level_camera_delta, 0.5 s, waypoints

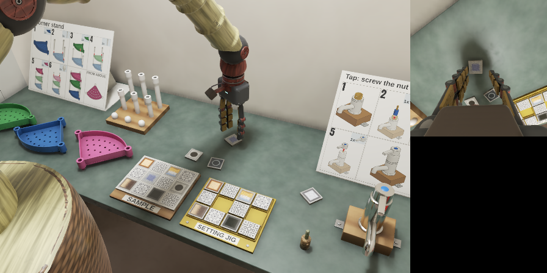R 50 710 882, -1 100 0, 59 0 -81, 56. Camera 773, -4 64 77, 100 6 0

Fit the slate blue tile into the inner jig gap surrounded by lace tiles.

R500503511500502499500
